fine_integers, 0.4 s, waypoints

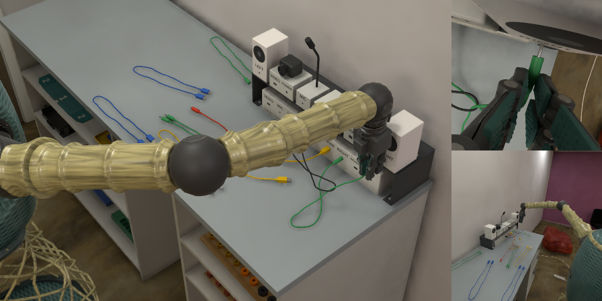R 806 -699 1000, 11 -1 -99, -8 -100 0, 10. Base. Camera -213 -1402 2202, 45 57 -68, 76 -65 -4
80625,-69902,99979,31306,-1197,1740,1001,0,0,0

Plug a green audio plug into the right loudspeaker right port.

81121,-69875,99957,31293,-1155,1821,19,2,0,1
